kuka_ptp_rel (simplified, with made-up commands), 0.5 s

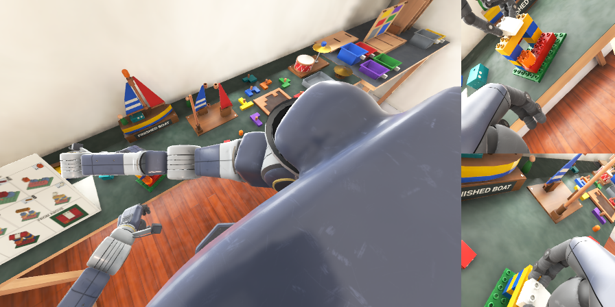R joints -25 57 -32 31 -6 -104 120, 559 -22 107, 1 -2 -100, 15 -99 2, 25, tips 15 26 124, 23 66 125, 6 66 125, -10 42 56, -22 41 51. L joints 66 48 -128 107 7 -49 53, 379 99 44, 0 0 -100, -91 42 0, 42, tips 15 -18 124, 24 -75 125, 6 -76 125, -10 -41 66, -21 -39 60. Torso joints 630. Base. Camera 76 -48 724, 34 -37 -87, -73 -68 0

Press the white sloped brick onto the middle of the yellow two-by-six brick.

R: PTP_REL {A1 -0.38, A2 0.07, A3 0.07, A4 -1.07, A5 -0.14, A6 1.03, A7 -0.01}
R: GRIP(9.9)
R: SET_thumb({thumb_x -0.8, thumb_y -2.9, thumb_z 2.0})
R: SET_index({index_x 0.6, index_y 1.0, index_z 0.5})
L: PTP_REL {A1 0.21, A2 -0.09, A3 -0.25, A4 0.13, A5 -0.34, A6 -0.05, A7 0.12}
L: GRIP(42.4)
